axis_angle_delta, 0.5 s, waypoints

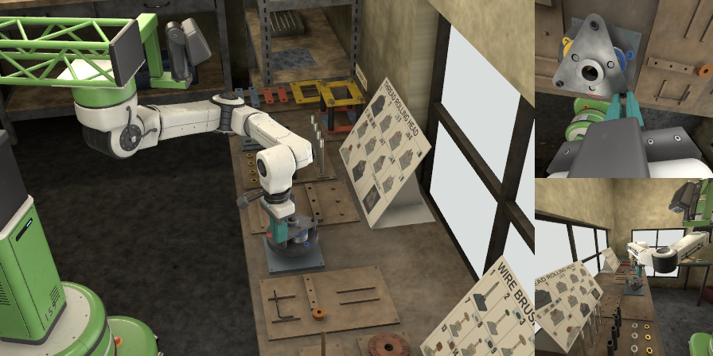R 709 26 921, 1 0 -100, 63 -78 1, 13. Base. Camera 944 -1155 1962, -17 80 -58, 98 18 -5

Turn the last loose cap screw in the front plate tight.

position: 1.1 1.8 0.0; rotation: 0.30 0.53 -0.79 1.0
